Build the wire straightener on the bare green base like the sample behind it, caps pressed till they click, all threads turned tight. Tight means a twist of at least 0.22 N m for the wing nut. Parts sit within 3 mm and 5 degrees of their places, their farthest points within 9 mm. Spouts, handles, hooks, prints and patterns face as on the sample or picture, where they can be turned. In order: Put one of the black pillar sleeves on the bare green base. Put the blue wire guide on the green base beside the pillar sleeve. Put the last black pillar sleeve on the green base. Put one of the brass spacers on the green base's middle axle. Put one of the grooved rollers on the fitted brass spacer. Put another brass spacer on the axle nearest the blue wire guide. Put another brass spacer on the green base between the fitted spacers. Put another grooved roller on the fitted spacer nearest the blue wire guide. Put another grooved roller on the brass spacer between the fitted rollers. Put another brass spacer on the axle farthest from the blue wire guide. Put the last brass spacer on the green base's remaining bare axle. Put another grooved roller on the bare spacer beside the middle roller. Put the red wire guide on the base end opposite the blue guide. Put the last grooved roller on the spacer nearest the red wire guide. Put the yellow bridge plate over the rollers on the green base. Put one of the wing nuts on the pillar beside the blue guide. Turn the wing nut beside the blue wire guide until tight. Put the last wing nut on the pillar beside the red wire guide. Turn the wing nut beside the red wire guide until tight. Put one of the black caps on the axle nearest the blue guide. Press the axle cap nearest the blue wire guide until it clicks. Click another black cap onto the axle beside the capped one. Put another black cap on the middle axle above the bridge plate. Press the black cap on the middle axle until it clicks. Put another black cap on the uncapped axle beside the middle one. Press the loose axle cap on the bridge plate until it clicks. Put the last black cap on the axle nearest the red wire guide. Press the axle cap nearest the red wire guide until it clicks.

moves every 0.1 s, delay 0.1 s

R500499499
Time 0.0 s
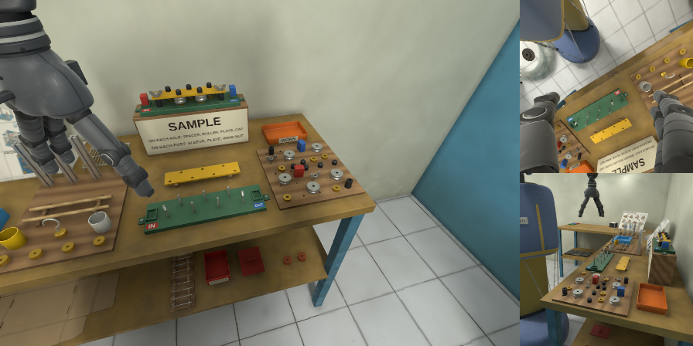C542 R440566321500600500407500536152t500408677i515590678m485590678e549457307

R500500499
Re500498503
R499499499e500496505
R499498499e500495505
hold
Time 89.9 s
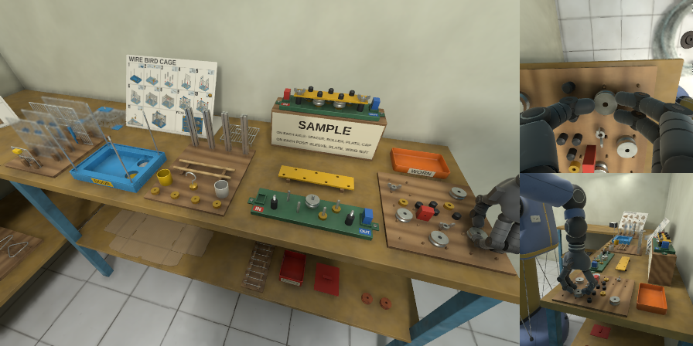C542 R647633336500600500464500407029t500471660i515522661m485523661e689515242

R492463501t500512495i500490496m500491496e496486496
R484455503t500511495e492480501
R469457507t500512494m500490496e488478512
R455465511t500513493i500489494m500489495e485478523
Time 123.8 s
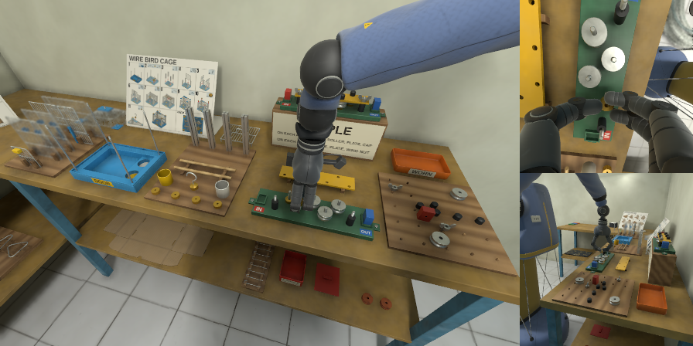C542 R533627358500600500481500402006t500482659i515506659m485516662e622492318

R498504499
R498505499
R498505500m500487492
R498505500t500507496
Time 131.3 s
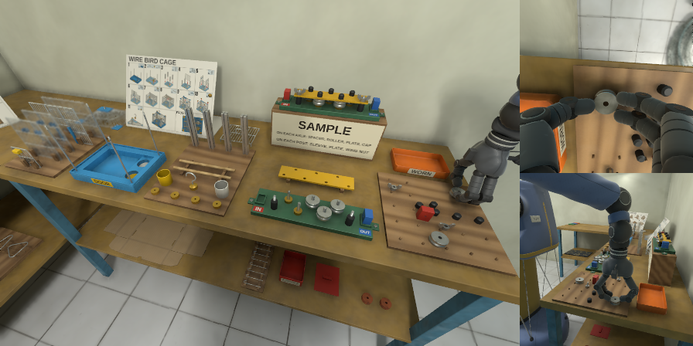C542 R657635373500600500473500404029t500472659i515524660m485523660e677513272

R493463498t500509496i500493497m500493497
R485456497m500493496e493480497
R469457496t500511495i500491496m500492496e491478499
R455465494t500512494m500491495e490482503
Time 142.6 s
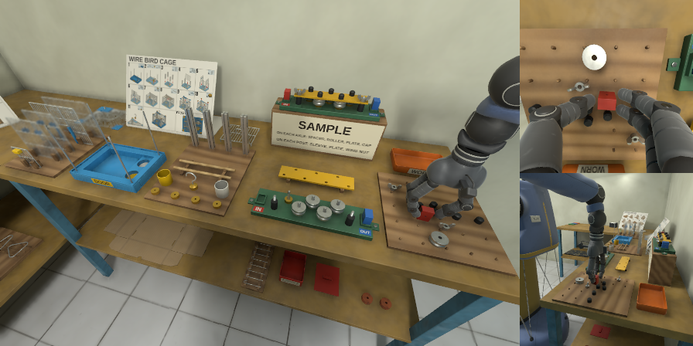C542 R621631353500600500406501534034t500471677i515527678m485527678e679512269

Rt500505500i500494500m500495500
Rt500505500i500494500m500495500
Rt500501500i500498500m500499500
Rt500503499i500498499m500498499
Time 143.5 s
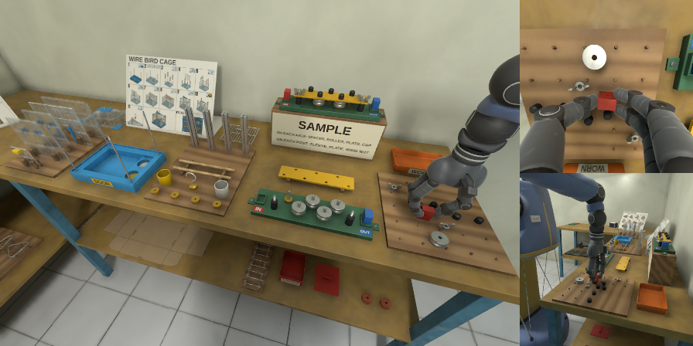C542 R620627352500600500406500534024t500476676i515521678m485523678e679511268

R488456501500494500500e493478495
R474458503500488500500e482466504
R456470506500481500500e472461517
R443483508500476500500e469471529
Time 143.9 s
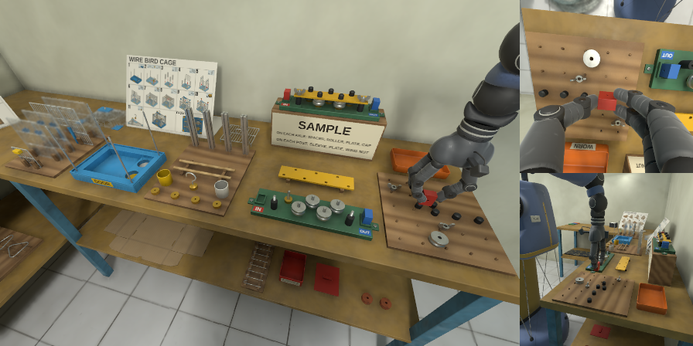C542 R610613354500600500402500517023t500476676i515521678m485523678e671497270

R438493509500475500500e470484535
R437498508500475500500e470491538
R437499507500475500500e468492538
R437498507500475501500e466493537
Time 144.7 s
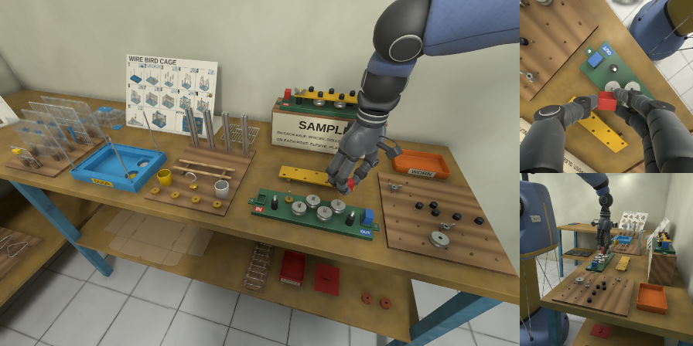C542 R554612362501600500419500442023t500476676i515521678m485523678e639486302

R437499508500475501500e460504534
R437499508500475501500e455500531
R437498508501475500500e452497528
R437499508501475501500e451498526
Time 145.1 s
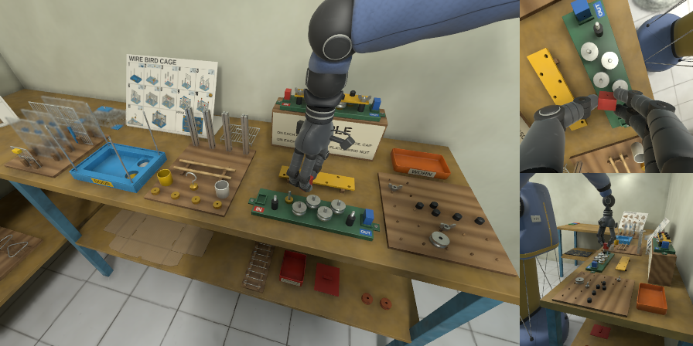C542 R531612366501600500442500419023t500476676i515521678m485523678e619485316

R437503508500475501500e450500525
R447511507500479501500e455506523
R461523505501485501500e468514521
R478528502501491501500
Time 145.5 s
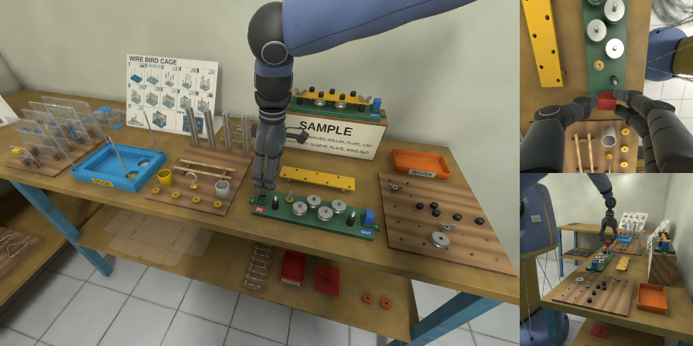C542 R508619369500600499471500404023t500476676i515521678m485523678e600487326

R492525500
R499516499
R500508499
R500502499
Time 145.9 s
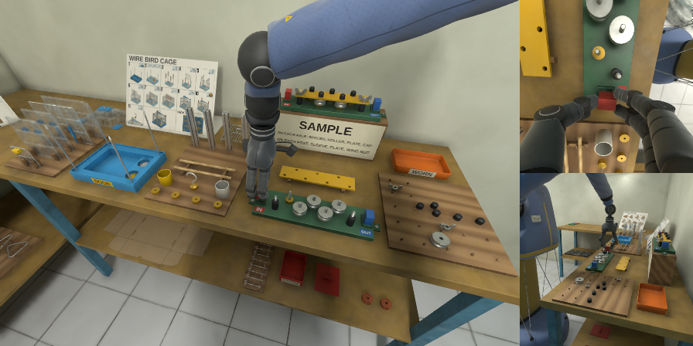C542 R507625369500600500472500404023t500476676i515521678m485523678e597492329

hold
hold
hold
R499499500500498500500
R500501500500496500500
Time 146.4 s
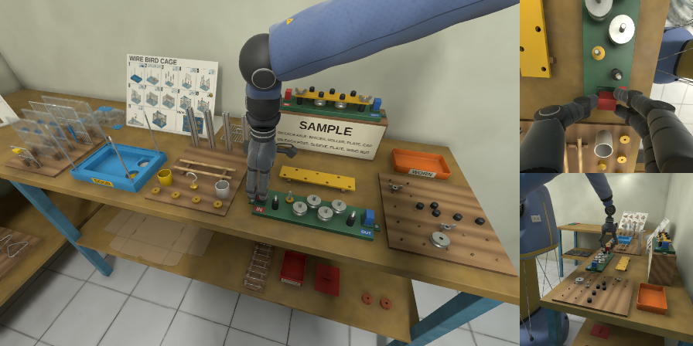C542 R507626369500600500474500403023t500476676i515521678m485523678e598493329

R501503500
R500503500500498500500
R499503500
R499503499
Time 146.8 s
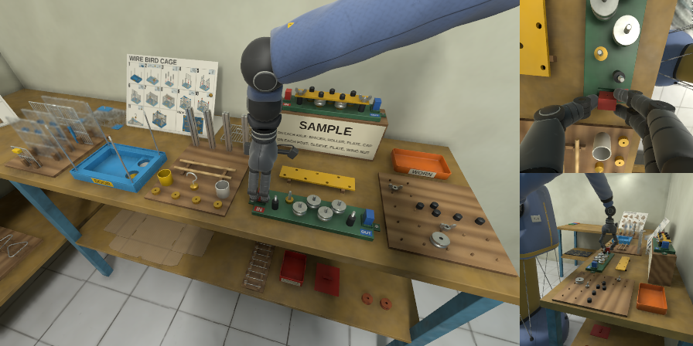C542 R508627369500600500477500403023t500476676i515521678m485523678e598493330

R499503499
R499503499
R499504500
R499504500
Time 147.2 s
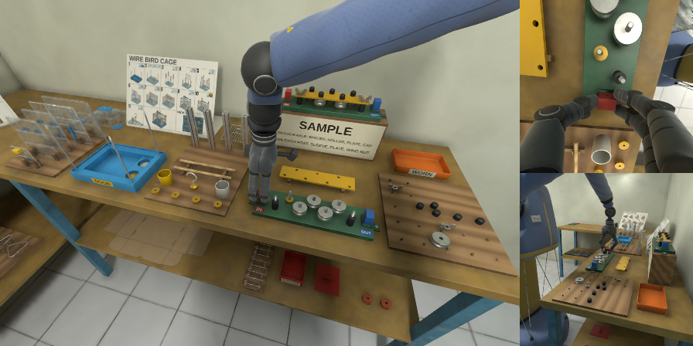C542 R508630369500600500477500403023t500476676i515521678m485523678e598495331

R499502499
R499501499
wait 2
Rt500505499i500497499m500495499
R499500499t500502500i500499500m500498500
Rt500499500i500501500m500501500
R499498499t500498500i500502500m500502500
R499488499t500497500i500504500m500503500
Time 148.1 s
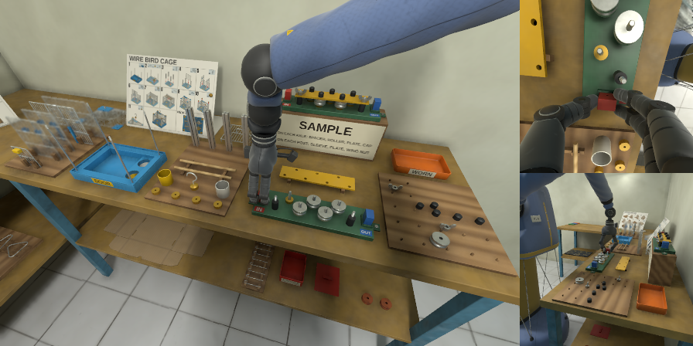C542 R508630369500600500477500403026t500475676i515522678m485525678e598495331

R501477498t500496500i500505500m500504500e501485491
R511471495500497499500t500493500i500509500m500506500
R524471491500494499500m500505500
R541481487500491500500m500504500
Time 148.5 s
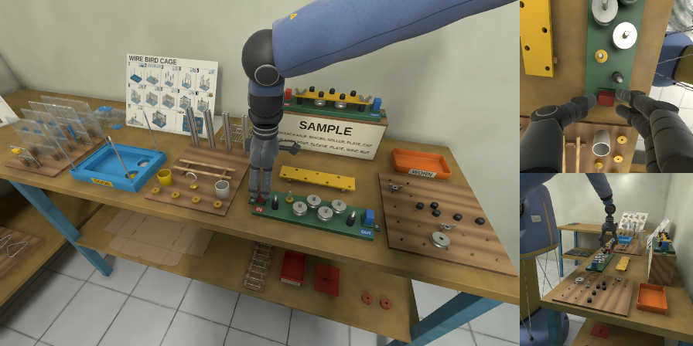C542 R511621368500600500479500402037t500469677i515528678m485529678e603487324

R554493483500490500500e547491473
R559499481500490500500e549494471
R559499481500489500500e549495469
R558498481499489500500e547497468
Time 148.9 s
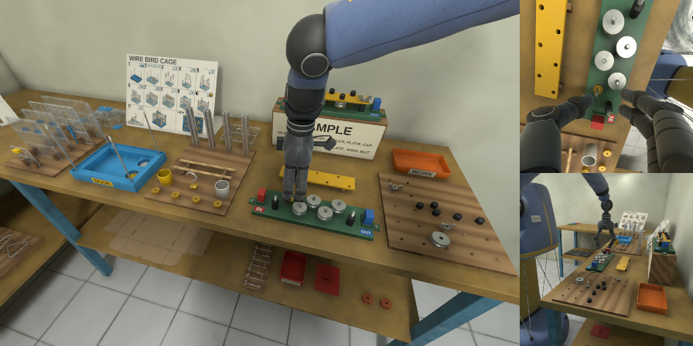C542 R534618361500600501494501400042t500467677i515532678m485532678e623483312

R557499480499489499500e545498466
R557499481500489499500e544499464
R558499481500489499500e543501462
R558499481500489499500e542502460
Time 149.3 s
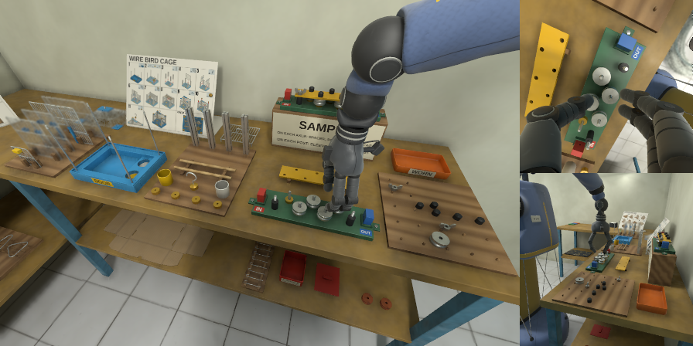C542 R559618353499600501511501401043t500467677i515532678m485532678e643483296

R558498481500489499500e540503458
R558498482500489499500e538504457
R558499482499490499500e536506456
R558499482499490499500e535507454
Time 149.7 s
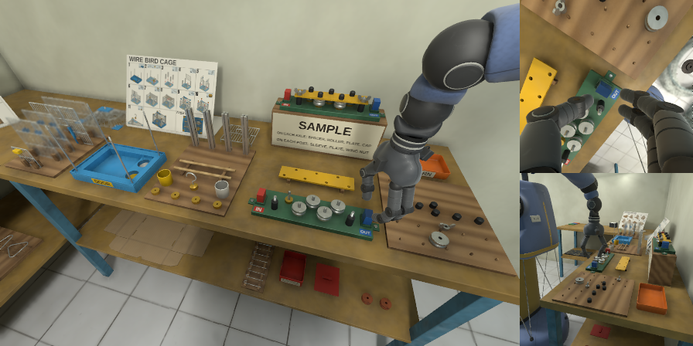C542 R584618345499600501527501404043t500467677i515532678m485532678e659484277

R558498481500489499500e533509453
R558498481500489499500e531510453
R555500482500490499500e528514456
R543510486500492499500e527528471
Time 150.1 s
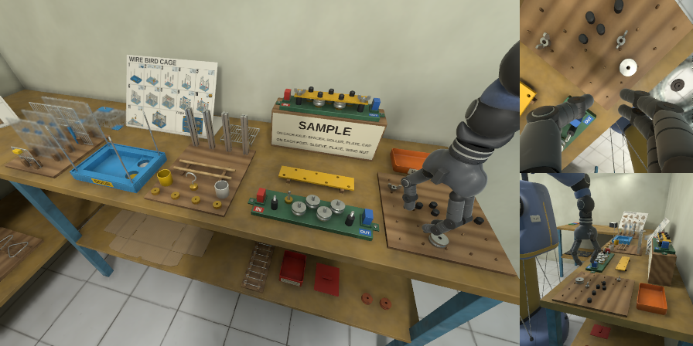C542 R610618337499600500542501409043t500467677i515532678m485532678e673489256

R528521491500494498500e528542487
R513524497e522542500
R503520500500499499500e512528505
R498510500
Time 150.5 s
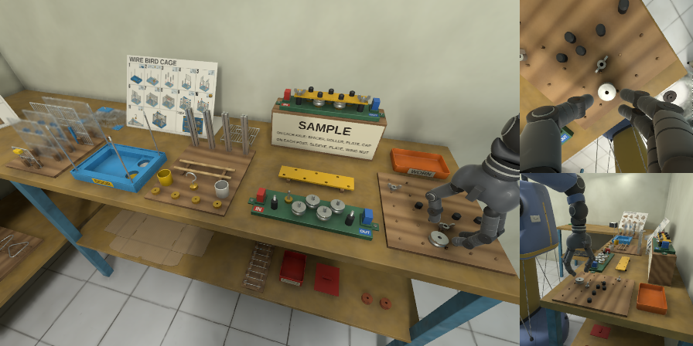C542 R620626334499600500548500412043t500467676i515532678m485532678e681503253

hold
hold
hold
R499505500
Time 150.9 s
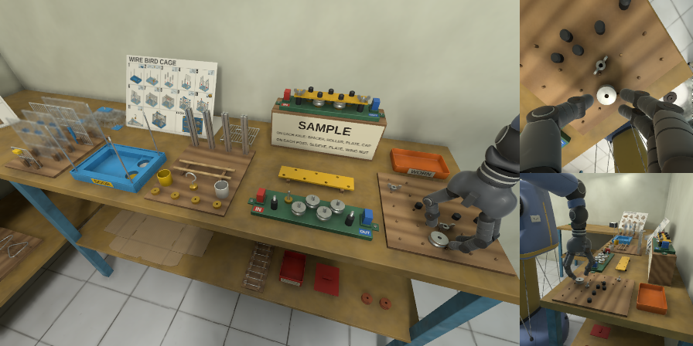C542 R620628334500600500549500413043t500467676i515532678m485532678e682504254

R498512500
R498515500
R498514500
R498508499
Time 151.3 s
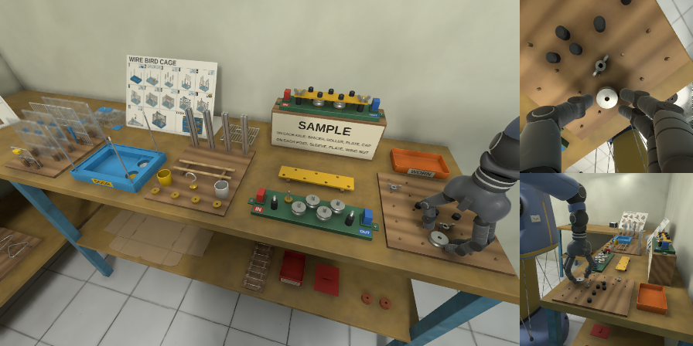C542 R620634334500600500549500413043t500467676i515532678m485532678e682507256

hold
R499498499
hold
Rt500504500i500496500m500495500
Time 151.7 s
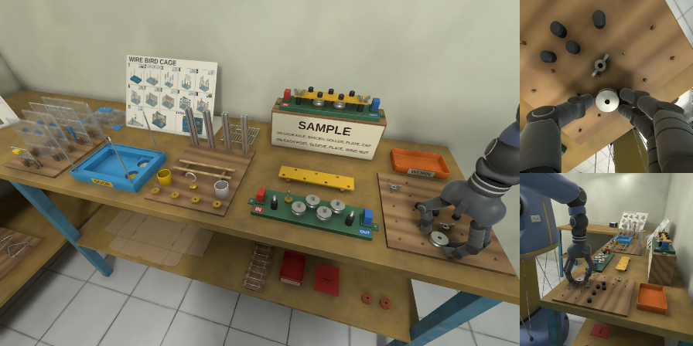C542 R620635334500600500549500413043t500467676i515532678m485532678e682508256

Rt500505500
Rt500505500i500496500m500495500
Rt500505500i500496500m500494500
Rt500499500i500496500m500495500
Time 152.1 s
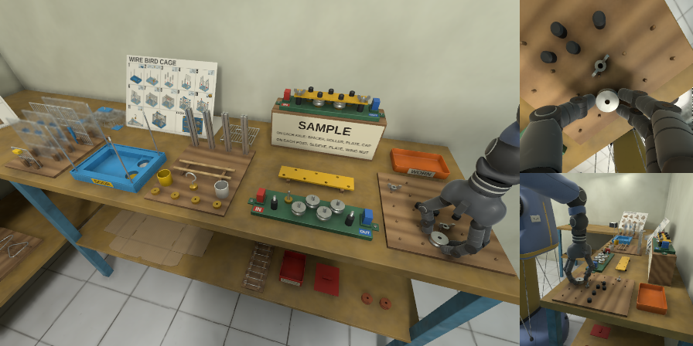C542 R620635334500600500549500413033t500472677i515528678m485526679e682508256

Rt500501500i500499500m500499500
Rt500507498i500496499m500496498
Rt500513496i500493498m500493497
R499497500t500516495i500490497m500489497
R499488499i500489497m500490497
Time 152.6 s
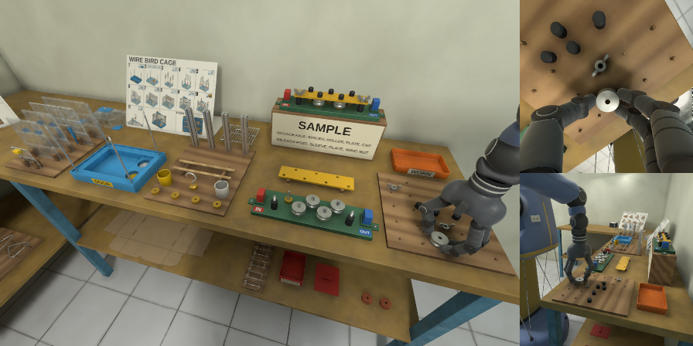C542 R620635334500600500549500413030t500473676i515527678m485525678e682507256

R497477500500499500500m500489496
R492465502500492500500t500514495i500488496e494481493
R485456505500483499500e488474499
R471457509500474499500e482472510
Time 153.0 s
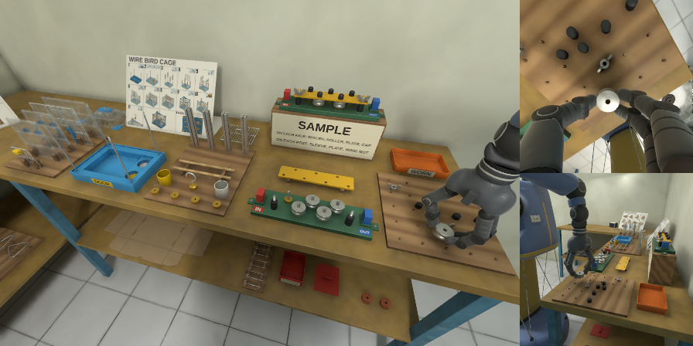C542 R616619336500600501563500422030t500473676i515527678m485525677e679500255

R458465514500469500500e476473523
R449479518499466500500e472477536
R444489520499466500500e469483543
R442496520500466500500e467487545
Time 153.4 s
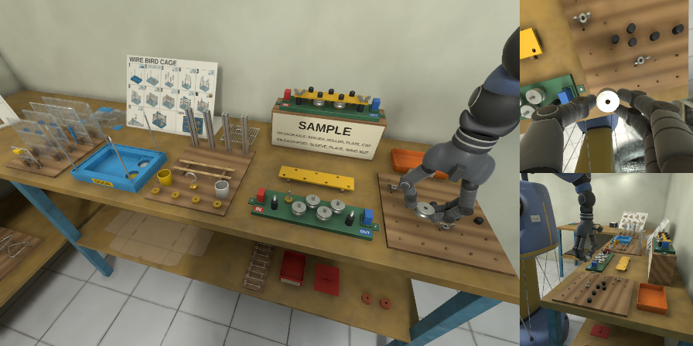C542 R597612343501600500590499456030t500473676i515527678m485525677e667489269

R443498519500466501500e467490543
R442499519500466501500e465491542
R442499519500466501500e463493541
R442498520501466501500e461493539
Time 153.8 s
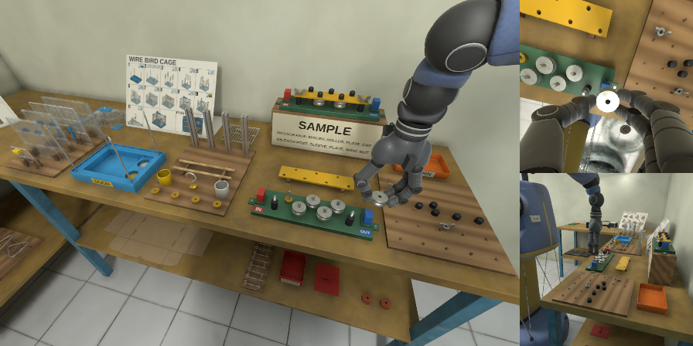C542 R570612352501600499599499511030t500473676i515527678m485525677e650483288

R443499519501466501500e459494537
R442499519500466501500e457495536
R442499519500466501500e455496534
R443500520501466501500e454497532
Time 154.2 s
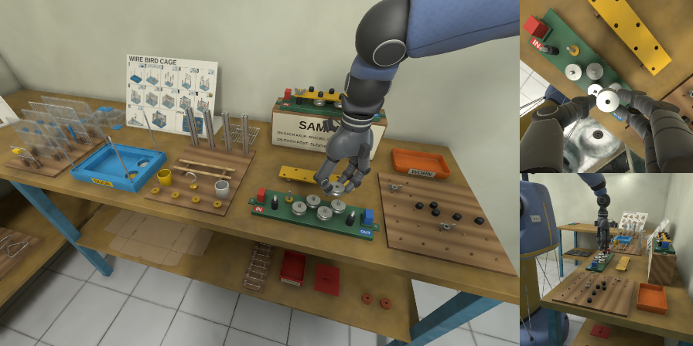C542 R549612360501600499585500553030t500473676i515527678m485525677e630479304

R445502519501467501500e454499530
R452507516500471501500e459502527
R462513513500477501500
R479516507501487501500m500490497
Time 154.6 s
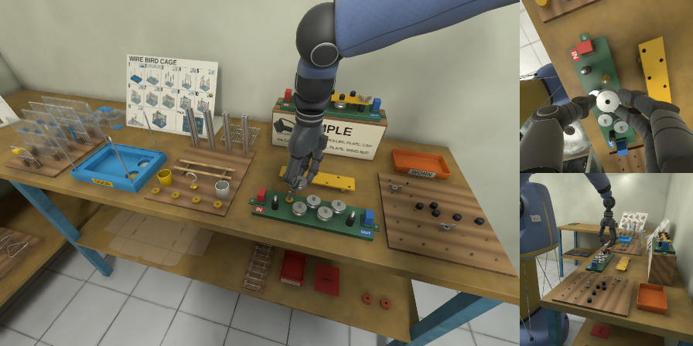C542 R528617367500600499553501585030t500473676i515527678m485525677e612479315

R493516502
R500510499501500500500
R500504499
hold
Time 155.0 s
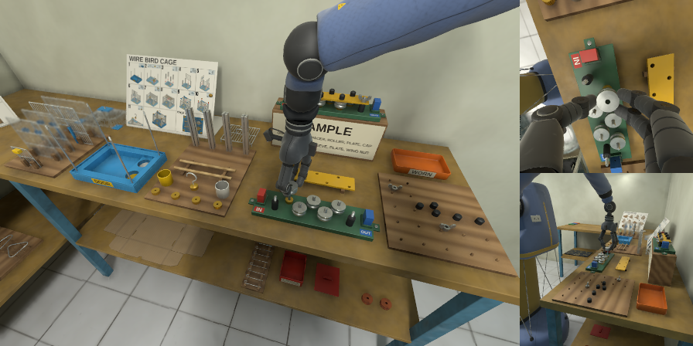C542 R527621368500600500551500586030t500473676i515527678m485525677e610482318

hold
hold
R499499500
hold
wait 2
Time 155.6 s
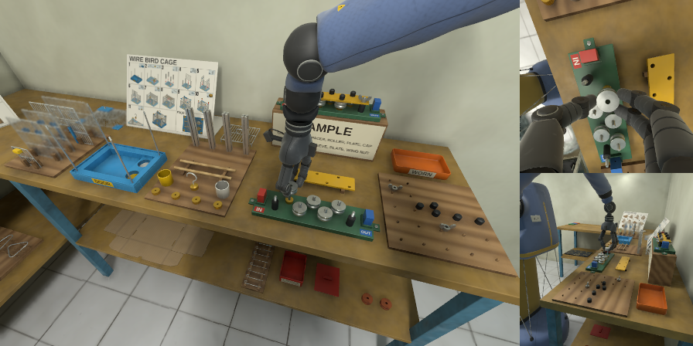C542 R527621368500600500552500586030t500473676i515527678m485525677e610483318

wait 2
R498499499
R498501499
R498503499
R498504500
R498504500
R499504499
